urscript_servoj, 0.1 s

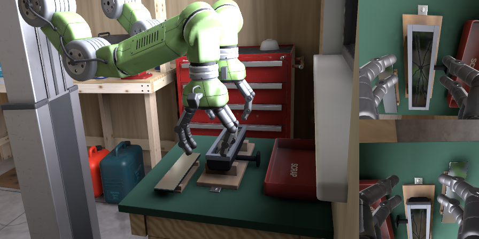R joints 18 -9 36 80 53 -138 -137, 444 -317 124, 0 0 -100, -99 15 0, 59, tips 18 -38 147, 18 38 147, -18 38 147, -18 -38 147. L joints -35 18 21 65 133 130 -21, 479 -82 131, 0 0 -100, 99 -15 0, 70, tips 18 43 147, 18 -43 147, -18 -43 147, -18 43 147. Torso joints 845. Base. Camera 531 -1038 405, -19 94 -29, 98 18 -7
servoj([0.3229, -0.1527, 0.6357, 1.4030, 0.9203, -2.4121, -2.3949]) # right
rq_move(135) # right
set_thumb([0.018, -0.038, 0.147]) # right
set_index([0.018, 0.038, 0.147]) # right
set_middle([-0.018, 0.038, 0.147]) # right
set_ring([-0.018, -0.038, 0.147]) # right
servoj([-0.6134, 0.3129, 0.3656, 1.1332, 2.3161, 2.2765, -0.3586]) # left
rq_move(113) # left
set_thumb([0.018, 0.043, 0.147]) # left
set_index([0.018, -0.043, 0.147]) # left
set_middle([-0.018, -0.043, 0.147]) # left
set_ring([-0.018, 0.043, 0.147]) # left
set_torso([0.845])
set_base([0.000, 0.000, 0.0000])

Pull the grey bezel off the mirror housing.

servoj([0.3211, -0.1592, 0.6402, 1.4084, 0.9221, -2.4159, -2.3902]) # right
rq_move(134) # right
servoj([-0.6128, 0.3056, 0.3708, 1.1414, 2.3126, 2.2816, -0.3625]) # left
rq_move(112) # left
set_thumb([0.018, 0.044, 0.147]) # left
set_base([0.001, -0.001, -0.0003])
